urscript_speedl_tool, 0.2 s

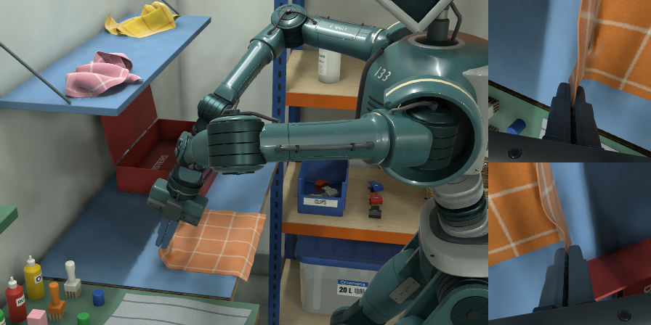R -130 729 1437, -31 94 11, -93 -32 16, 2. L -166 733 1190, -35 94 0, 92 34 -18, 2. Base. Camera 799, 0 42 91, 100 0 0

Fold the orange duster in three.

speedl(in_tool([-0.002, -0.086, -0.030, -0.37, 0.00, 0.01]), a=5) # right
rq_move(255) # right
speedl(in_tool([0.001, 0.055, -0.021, 0.40, 0.00, -0.03]), a=5) # left
rq_move(254) # left
set_base([0.000, 0.000, 0.00])
